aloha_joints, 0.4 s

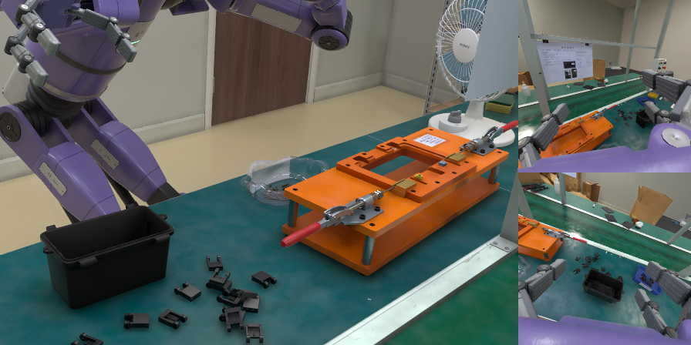R joints -37 52 92 142 76 -54 -153, 385 -514 299, 84 -23 -50, -23 -97 7, 128. L joints 89 50 -10 142 -125 67 53, 515 -62 436, 56 -82 -7, -79 -56 26, 128. Torso joints 287. Camera 952 -1192 544, -37 83 -42, 90 44 7
[1.547, 0.872, -0.176, 2.472, -2.182, 1.176, 0.922, 1.00, -0.648, 0.907, 1.605, 2.472, 1.335, -0.943, -2.673, 1.00, 0.287]

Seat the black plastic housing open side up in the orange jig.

[1.554, 0.823, -0.146, 2.473, -2.182, 1.227, 0.892, 1.00, -0.702, 0.899, 1.621, 2.471, 1.344, -0.889, -2.664, 1.00, 0.274]
